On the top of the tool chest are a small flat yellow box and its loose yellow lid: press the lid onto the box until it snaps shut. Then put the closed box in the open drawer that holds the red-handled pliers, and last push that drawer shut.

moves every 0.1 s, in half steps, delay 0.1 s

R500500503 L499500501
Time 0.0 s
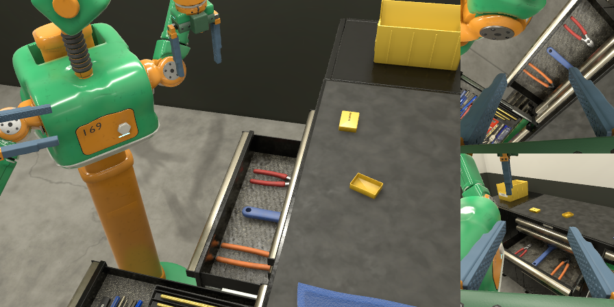C543 R407655439593510535534511407080e352700419 L473665492500600500588500547080e470631535

L499502501500486500500
L500502500500462500500e500500500
R499500501 L501500501500434500500e503502500
L500500503500410500500e503502500
L499500501500398500500e501500501
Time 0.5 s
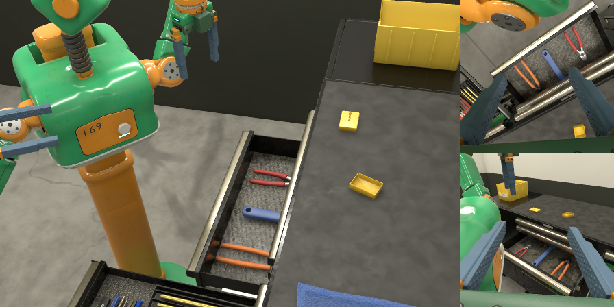C543 R407655439593510535534511407080e352700419 L473665492500600501551499586080e470631535

L499500501500392500500e501500501
L500500503500394500500e501500501
L500500503500394500500e499502501
L499500501500394500500e499502501
L499500501500394500500e501502501
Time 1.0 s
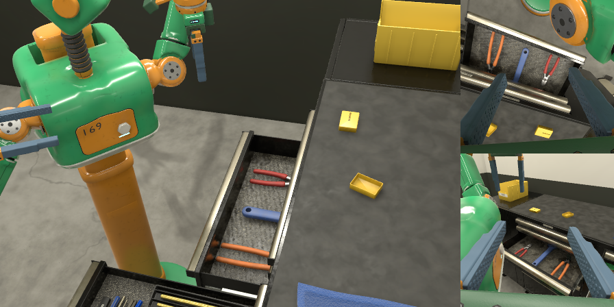C543 R407655439593510535534511407080e352700419 L473665492500600501466499594080e470631535

L500500500499392499500e501500501
L501502501499394499500e500502503
L500502503499394501500e500502503
L500500503499394501500e501500501
L499500501500392500500e501500499
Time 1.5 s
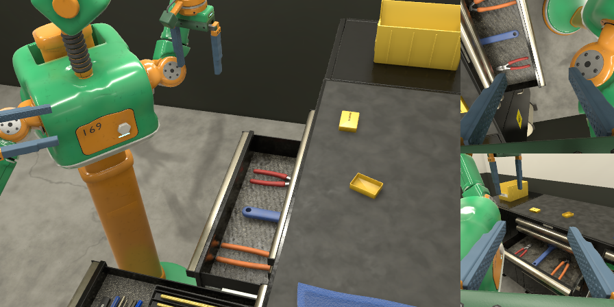C543 R407655439593510535534511407080e352700419 L473665492500600500401500513080e470631535

L499500501500394500500e501500499
L499500501500394500500e500500500
L500500503500392500500e500500500
L500500503500392500500e500500500
L500500500500394500500e500500500
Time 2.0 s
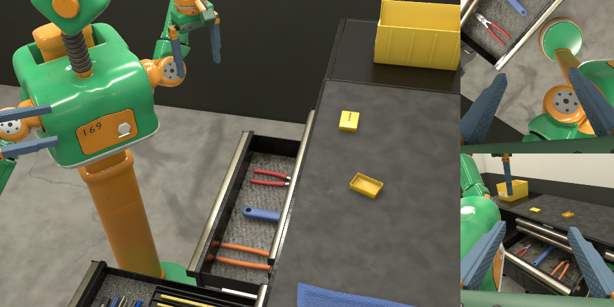C543 R407655439593510535534511407080e352700419 L473665492500600500434500425080e470631535

L500500500500398500500e500500500
L500500503500404500500e500500500
L510510505500428497500e514508503
L528530504500460494500e535522508
L551552504497476491500e546536514
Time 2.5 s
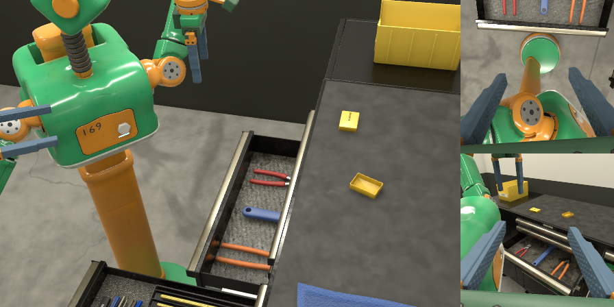C543 R406655439593510535534511407080e352700419 L476668492502600500491501400080e473633536

L569568506496476487500e542544521
L580576506498474483500e536544521
L583576506499472482500e529538516
L585572505501472480500e514522512
L590568505502472479500e508514503
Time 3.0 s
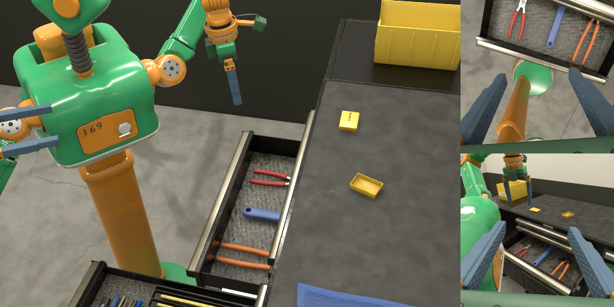C543 R407655439593510535534511407080e352700419 L499689493516599502518499402080e482644540

L595562507505470476500
L596556508508468476500
L596548508509468478500
L593538508512468478500
L592528510515470478500
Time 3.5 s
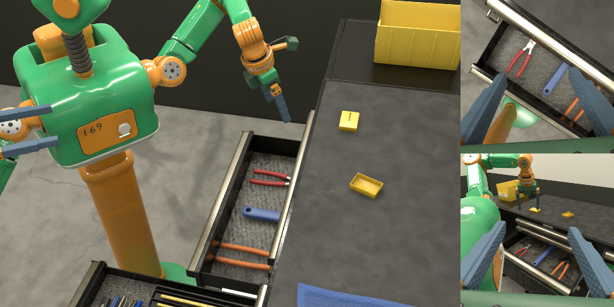C543 R407655439593510535534511407080e352700419 L522702495529594515544501410080e489644534

L589518509515470478500
L585510511518470478500
L580504512518472478500e530504436
L576502513518472478500e527506433
L572502515518472478500e523506428
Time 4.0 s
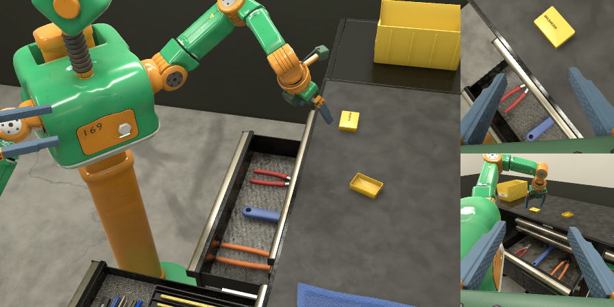C543 R407655439593510535534511407080e352700419 L544705497537585539567505426080e497645518

L567506516518472478500e519510424
L563512517518472478500e519524427
L552512514513478479500
L538512511509484483500
L521508508505490490500
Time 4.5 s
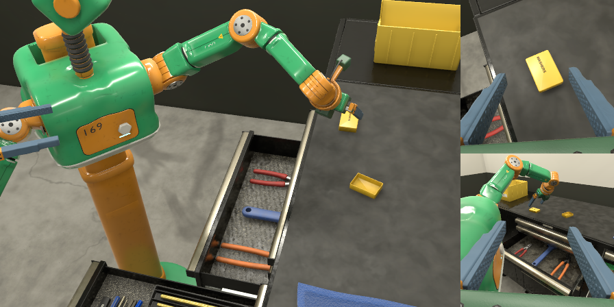C543 R407655439593510535534511407080e352700419 L559709501538571559584501445080e502650501

L508502503
hold
hold
hold
hold
hold
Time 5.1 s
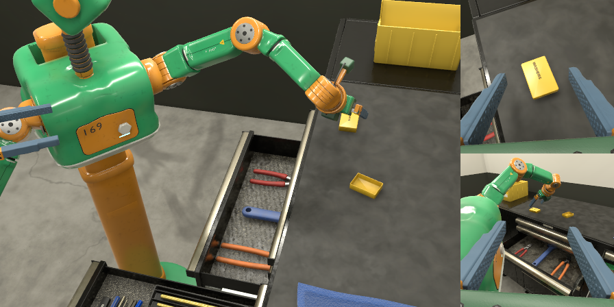C543 R407655439593510535534511407080e352700419 L560709501538571559584500446080e502651499

L496498501
L494498503
hold
L497498503
hold
L500502503
L507514513
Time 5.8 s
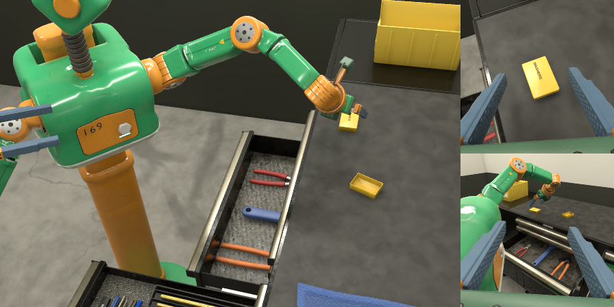C543 R407655439593510535534511407080e352700419 L560709501538571559584500446080e502651500

L514526520
L516534523
L515538522
L509534516
L503528509
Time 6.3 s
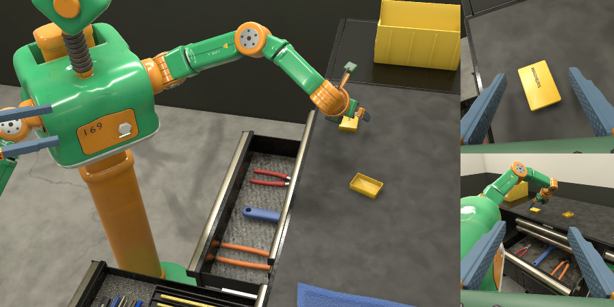C543 R407655439593510535534511407080e352700419 L564718506538571560584501446080e504656500

L498514504
hold
hold
hold
L497500500500500500460
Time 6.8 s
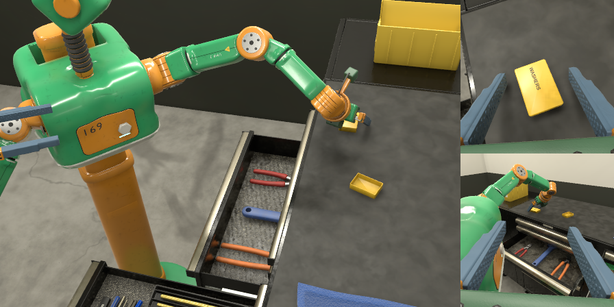C543 R407655439593510535534511407080e352700419 L564720506538571559584500446080e505657501

L497500500500500500460
L499500501500500500460
L497498503499500499460
L496498501499500499490
L497500500500500500490
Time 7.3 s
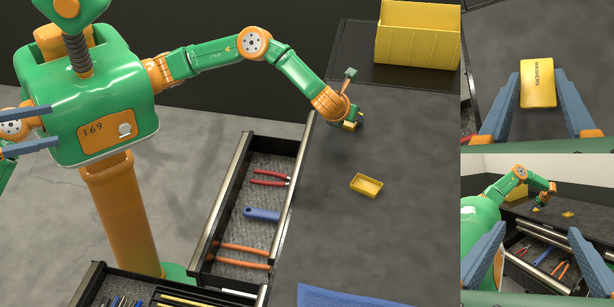C543 R407655439593510535534511407080e352700419 L564720506538571559584500446043e505657501

L499500501500500500490
hold
hold
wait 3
L497494500
L497474497500504500500
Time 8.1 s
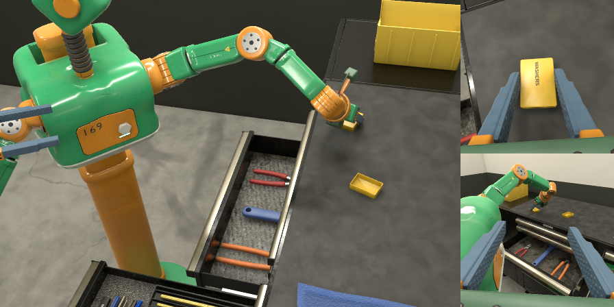C543 R407655439593510535534511407080e352700419 L564720506538571559584500446043e505657501

L496458493500510500500
L496464484500522500500
L495476474501532499500
L495482469501536499500
L495484469500538500500
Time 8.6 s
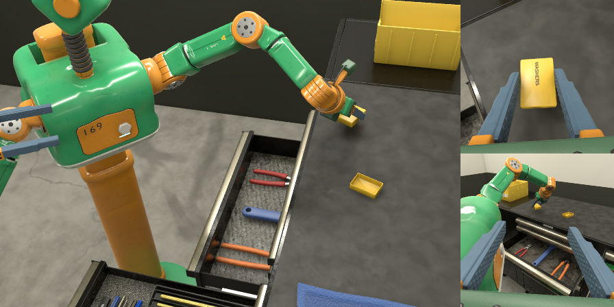C543 R407655439593510535534511407080e352700419 L564712501551570550570500428043e502650507

L495488469499538501500
L495488469499538501500
L494488470500536500500
L492490469500538500500
L492490466500538500500
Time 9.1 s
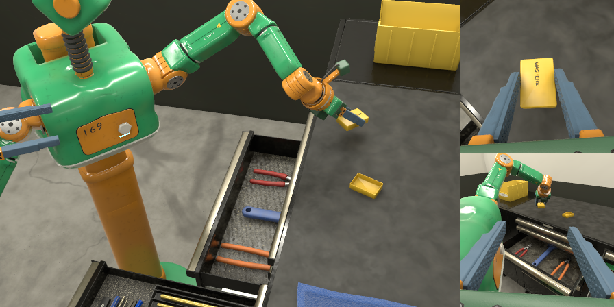C543 R407655439593510535534511407080e352700419 L563708491566571527537500407043e499646515

L492490466500538500500
L491494467500538500500
L488496467499538501500
L487496466499538501500
L487496463500536500500
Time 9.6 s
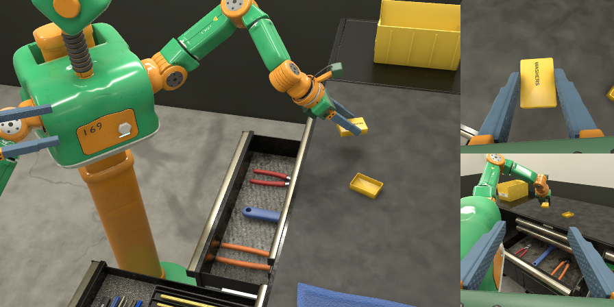C543 R407655439593510535534511407080e352700419 L561707483570571505507500400043e497646522

L485500461500536500500
L484502460500538500500
L480504458500538500500
L479508457500538500500
L477510456499538501500
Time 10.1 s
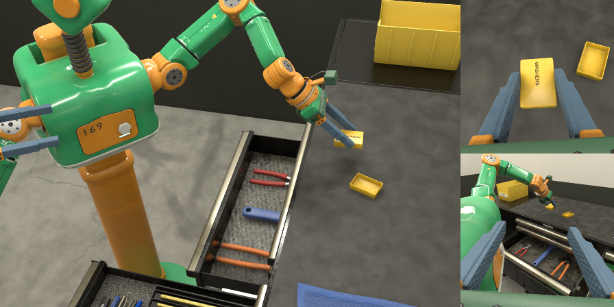C543 R407655439593510535534511407080e352700419 L556708470567571479469501405043e496647526

L474514453499538501500
L470516451497538500500
L470518451499534499500
L473516460500528500500
L480512473500520500500
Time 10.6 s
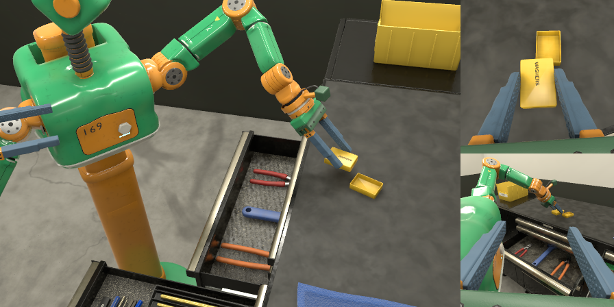C543 R407655439593510535534511407080e352700419 L551712459559571461444501417043e498651527

L489506486
hold
L499500501499500501500
hold
hold
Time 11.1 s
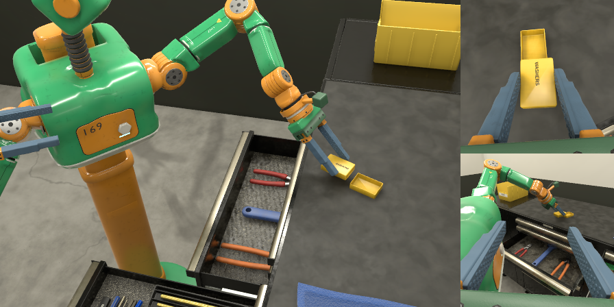C543 R407655439593510535534511407080e352700419 L549713457557571458441500420043e498652527

L507498493503500492500e507504487
L517496483508498482500e515514478
L528496474509498472500e522524468
L536494468511498468500e522520454
L540502467509498469500e520512443
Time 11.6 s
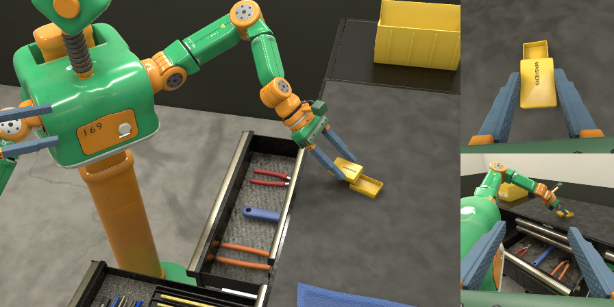C543 R407655439593510535534511407080e352700419 L555712452569563464443516419043e502655519

L538512467506500475500
L530512480503500486500
L521506494500502494500
L521500505
L520500509499500501500
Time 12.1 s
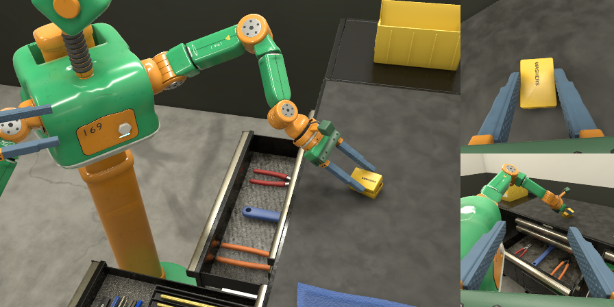C543 R407655439593510535534511407080e352700419 L564715447576555465445525420043e505657511

L518504508498500510500
L514506506495500518500
L510506505492500521500
L510506505492498521500
L510508505492498521500
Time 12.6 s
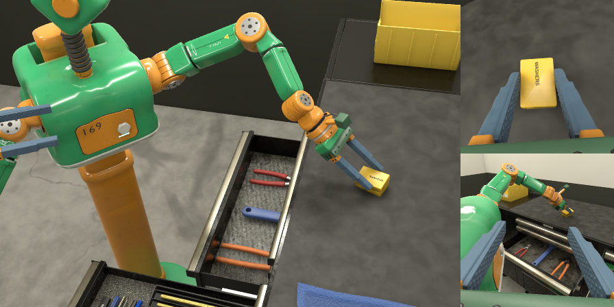C543 R406655439593510535534511407080e352700419 L568716448566566462443511419043e504656510

L510510505491500520500
L510514505494500517500
L510516505495498513500
hold
hold
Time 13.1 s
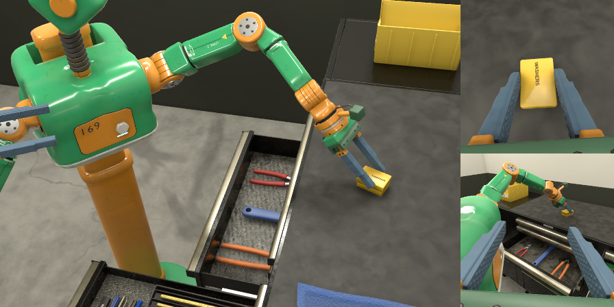C543 R406655440593510535534511407080e352700419 L568716448558570459442500419043e504656510

L508516503500500503500
hold
hold
L501500504494500503500
L498488507487500504500
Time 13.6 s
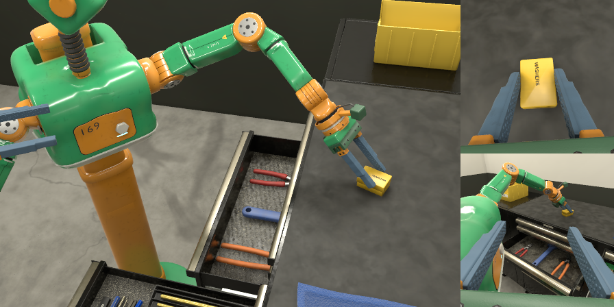C543 R407655439593510535534511407080e352700419 L568716449557569456442497419043e504656511

L497482514477498502500e494510549
L492484521470498501500e494526561
L488492519466500499500e496540559
L490502510470502501500e496540542
L495508491482502501500
